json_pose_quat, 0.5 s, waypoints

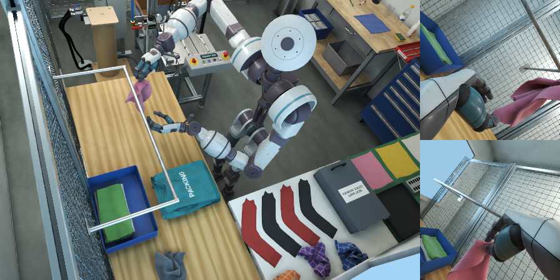R 584 -357 465, 60 31 -74, 66 33 67, 0, tips 20 53 151, 32 73 154, 5 71 153. L 557 -255 236, 43 -90 7, -90 -44 -4, 40, tips 21 -28 153, 30 -88 154, 6 -88 154. Base. Camera 1042 704 1669, -41 -39 -82, -85 49 19
{"right": {"position": [0.584, -0.357, 0.465], "rotation": [0.188, 0.489, 0.794, 0.308], "gripper": 0.000, "thumb": [0.020, 0.053, 0.151], "index": [0.032, 0.073, 0.154], "middle": [0.005, 0.071, 0.153]}, "left": {"position": [0.557, -0.255, 0.236], "rotation": [0.377, 0.572, -0.373, 0.626], "gripper": 0.040, "thumb": [0.021, -0.028, 0.153], "index": [0.030, -0.088, 0.154], "middle": [0.006, -0.088, 0.154]}, "base": [0.000, 0.000, 0.000]}

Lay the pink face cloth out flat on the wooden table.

{"right": {"thumb": [0.025, 0.080, 0.139], "index": [0.029, 0.052, 0.146], "middle": [0.006, 0.063, 0.150]}, "left": {"position": [0.587, -0.299, 0.224], "rotation": [0.395, 0.577, -0.389, 0.599], "gripper": 0.050, "thumb": [0.021, -0.023, 0.153], "index": [0.030, -0.093, 0.154], "middle": [0.006, -0.093, 0.154]}}
